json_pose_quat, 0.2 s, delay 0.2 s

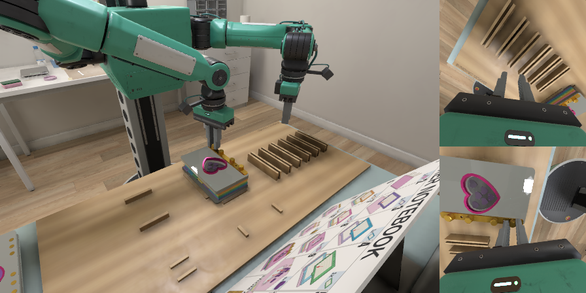R 515 -7 74, 0 0 -100, -96 -27 0, 13. L 592 220 121, 1 0 -100, 51 -86 1, 24. Base. Camera 996 -348 449, -67 50 -55, 60 80 0
{"right": {"position": [0.515, -0.007, 0.074], "rotation": [0.000, -0.797, 0.604, 0.002], "gripper": 0.013}, "left": {"position": [0.592, 0.220, 0.121], "rotation": [0.002, 0.964, 0.265, 0.003], "gripper": 0.024}, "base": [0.000, 0.000, 0.000]}

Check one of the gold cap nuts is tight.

{"right": {"rotation": [0.003, -0.797, 0.604, 0.000], "gripper": 0.026}, "left": {"position": [0.592, 0.221, 0.121]}}
